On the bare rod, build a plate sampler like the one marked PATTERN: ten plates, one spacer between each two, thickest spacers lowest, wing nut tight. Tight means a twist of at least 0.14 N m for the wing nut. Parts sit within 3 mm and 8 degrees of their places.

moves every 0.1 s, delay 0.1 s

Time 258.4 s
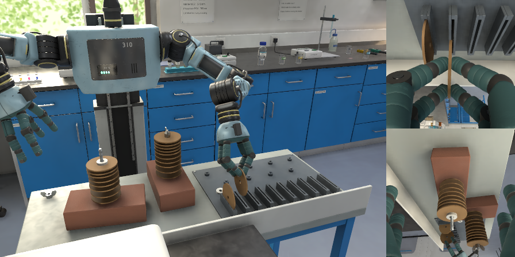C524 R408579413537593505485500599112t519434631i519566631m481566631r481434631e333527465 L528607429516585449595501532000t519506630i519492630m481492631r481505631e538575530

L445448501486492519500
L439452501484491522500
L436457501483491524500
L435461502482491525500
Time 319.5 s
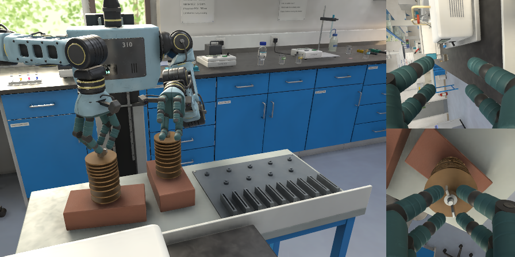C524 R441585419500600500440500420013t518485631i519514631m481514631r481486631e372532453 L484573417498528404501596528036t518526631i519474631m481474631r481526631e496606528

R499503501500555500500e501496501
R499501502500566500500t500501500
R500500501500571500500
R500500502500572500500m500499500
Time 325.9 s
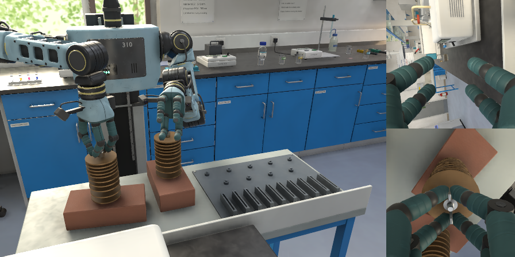C524 R441588419500600500431501572000t519492630i519506630m481508631r481494630e372529453 L484572417498528404501596528036t518526631i519474631m481474631r481526631e496606528

R500499501500563500500
R500499501500563500500
R500499501500562500500
R500499501500555500500
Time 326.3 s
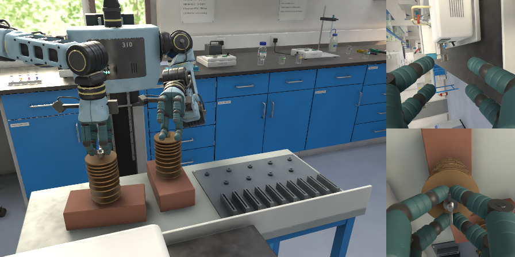C524 R441588419500600500500500600000t519492630i519506630m481508631r481494630e372528454 L484573417498528404501596528036t518526631i519474631m481474631r481526631e496606528

R500499501500547500500
R500499501500535500500
R500499501500525500500
R500499501500515500500
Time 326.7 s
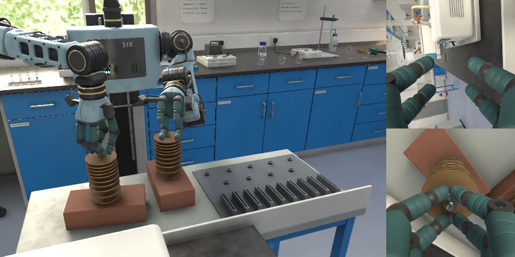C524 R441588419500600500552500586000t519491630i519505630m481508631r481494630e373527454 L484573417498528404501596528036t518526631i519474631m481474631r481526631e496606528

Ri500480489
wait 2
R500498501t500511495i500485492m500481490r500516491
Rt500504499i500495498m500493498r500506498
R500497501t500499500i500501500m500501500r500499500
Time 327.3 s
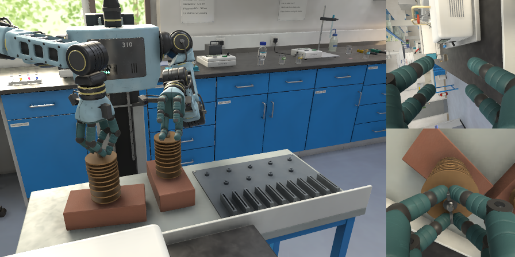C524 R441588419500600500559500581000t519491630i519505630m481508631r481494630e373527454 L484573417498528404501596528036t518526631i519474631m481474631r481526631e496606528

Rt500497500i500503500m500503500r500497500
Rt500495499i500505499m500505499r500495499
R499497501t500482500i500521500m500518499r500480500
R499489501t500478500i500525500m500523499r500476500e502493502
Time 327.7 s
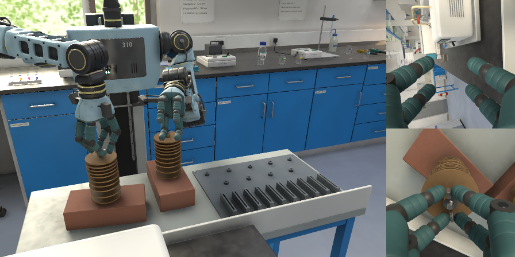C524 R441587419500600500559500581013t519483630i519512631m481515631r481487631e373526454 L484573417498528404501596528036t518526631i519474631m481474631r481526631e496606528

R497479502t500484501m500518500
R490470503i500511500r500489500
R478467504
R463468506
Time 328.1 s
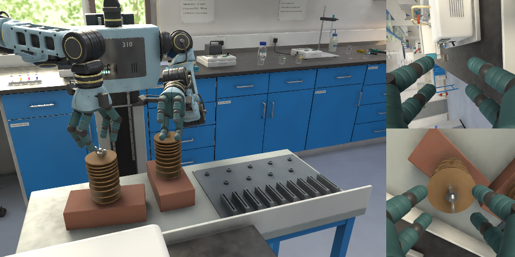C524 R439580419500600499559500581048t519467631i519532631m481532631r481469631e372523455 L484573417498528404500596528036t518526631i519474631m481474631r481526631e496606528

R451472507
R445475508
R445477508
R453480507
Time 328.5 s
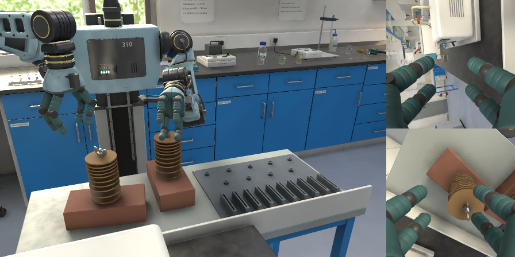C524 R423570421501600499559500580049t519467631i519532631m481533631r481468631e357519458 L484573417498528404501596528036t518526631i519474631m481474631r481526631e496606528

R465485506
R480491504
hold
hold
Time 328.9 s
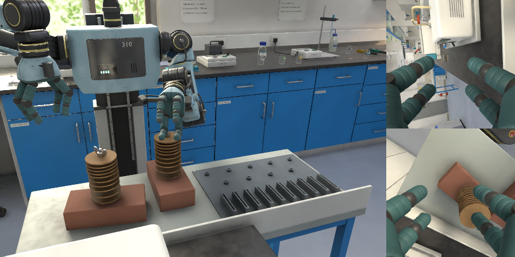C524 R411565422501600499559500581049t519467631i519532631m481533631r481468631e346519462 L484572417498528404501596528036t518526631i519474631m481474631r481526631e496606528

hold
hold
hold
hold
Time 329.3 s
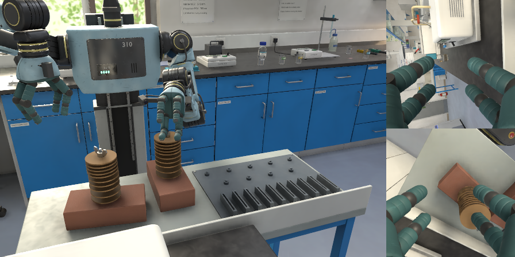C524 R411565422500600500559500581049t519467631i519532631m481533631r481468631e346519462 L484573417498528404501596528036t518526631i519474631m481474631r481526631e496606528

hold
hold
hold
hold
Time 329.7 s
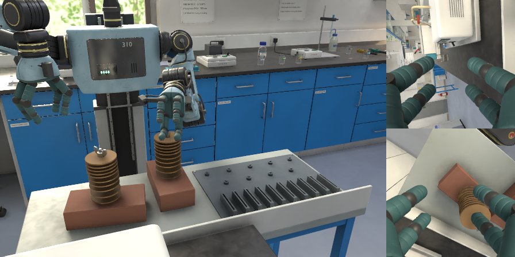C524 R411565422500600500559500581049t519467631i519532631m481533631r481468631e346519462 L484573417498528404501596528036t518526631i519474631m481474631r481526631e496606528

hold
hold
hold
hold
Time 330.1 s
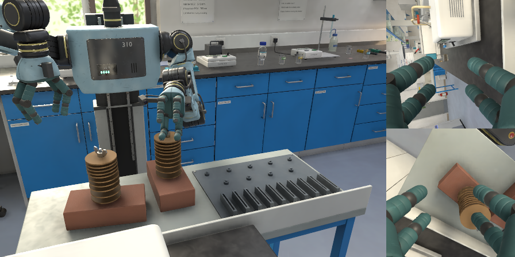C524 R411565422500600500559500581049t519467631i519532631m481533631r481468631e346519462 L484573417498528404501596528036t518526631i519474631m481474631r481526631e496606528

done
